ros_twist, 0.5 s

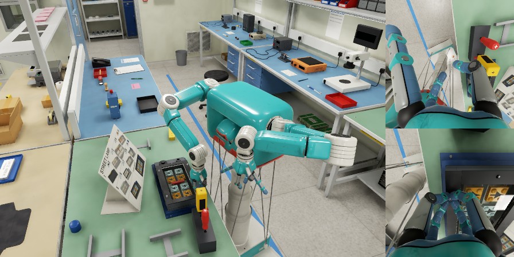R 332 58 81, 0 0 -100, 51 -86 0, 4, tips 0 -8 122, 9 0 122, 0 10 123, -8 0 122. L 302 337 311, -1 0 -100, 94 34 -1, 22, tips 0 18 123, 95 0 110, 0 -18 124, -96 0 108. Base. Camera 871 940 1071, -43 -73 -53, -86 52 -3

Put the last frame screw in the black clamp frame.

right_twist: {linear: {x: 0.001, y: 0.000, z: 0.000}, angular: {x: 0.00, y: -0.02, z: -0.02}}
right_gripper: {position: 0.019}
right_thumb: {thumb_x: 0.000, thumb_y: -0.022, thumb_z: 0.003}
right_index: {index_x: 0.029, index_y: -0.002, index_z: 0.005}
right_middle: {middle_x: 0.000, middle_y: 0.027, middle_z: 0.005}
right_ring: {ring_x: -0.026, ring_y: -0.002, ring_z: 0.005}
left_twist: {linear: {x: 0.000, y: 0.000, z: 0.000}, angular: {x: 0.00, y: 0.00, z: 0.00}}
left_gripper: {position: 0.022}
left_thumb: {thumb_x: 0.000, thumb_y: 0.000, thumb_z: 0.000}
left_index: {index_x: 0.000, index_y: 0.000, index_z: 0.000}
left_middle: {middle_x: 0.000, middle_y: 0.000, middle_z: 0.000}
left_ring: {ring_x: 0.000, ring_y: 0.000, ring_z: 0.000}
cmd_vel: {linear: {x: 0.000, y: 0.000}, angular: {z: 0.000}}
